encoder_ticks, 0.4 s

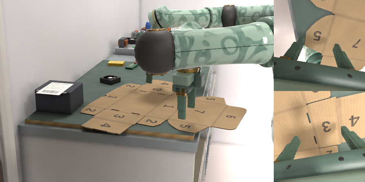R joints 95 24 -82 82 113 -110 -89, 595 -117 76, 7 0 -100, 2 -100 0, 100. L joints 101 46 -96 134 113 -97 -61, 381 140 71, 0 -9 -100, 2 -100 9, 70. Torso joints 219. Base. Camera 26 1165 478, 43 -85 -31, -89 -45 1
3126,2320,1112,2976,3339,794,1041,100,3201,2566,957,3567,3335,947,1351,70,219,0,0,2048

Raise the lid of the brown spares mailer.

3102,2315,1111,2970,3309,813,1032,100,3177,2570,950,3566,3305,954,1344,70,219,0,0,2048
